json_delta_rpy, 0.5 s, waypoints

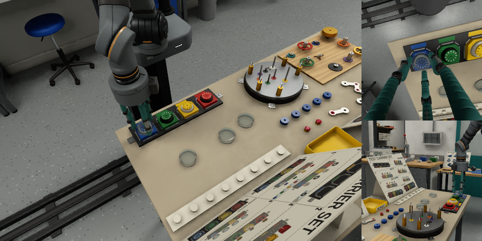R 425 -182 45, -1 1 -100, -50 86 1, 50. Base. Camera 906 -279 616, -58 27 -77, 51 86 -8

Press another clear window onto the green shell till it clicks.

{"arm": {"position": {"x": 0.1, "y": 0.1, "z": 0.0}, "grip": 0.51}, "base": {"forward": 0.0, "left": 0.2, "turn_left": 0.0}}
